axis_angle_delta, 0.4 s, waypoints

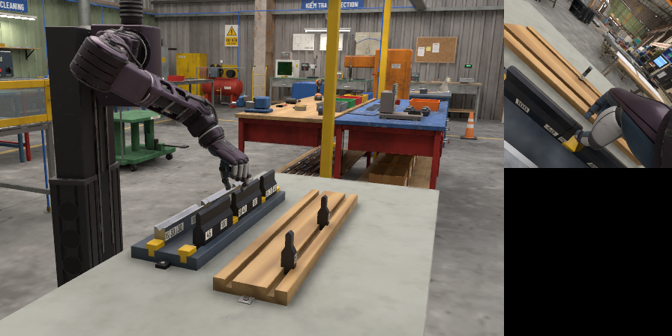R 391 -279 110, 2 1 -100, 97 -24 2, 13, tips 13 21 104, 12 58 105, 5 36 59, -9 35 52, -18 33 47. Base. Camera 542 -1367 404, -10 97 -22, 99 11 2

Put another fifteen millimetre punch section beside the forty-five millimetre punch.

position: 5.9 0.4 2.2; rotation: -0.31 0.65 -0.69 1.3; gripper: 1.3; thumb: -0.1 0.0 0.0; index: 0.0 0.0 0.0; middle: 0.0 0.0 0.2; ring: 0.0 0.0 0.2; little: 0.0 0.0 0.1
base: 0.0 0.0 0.0
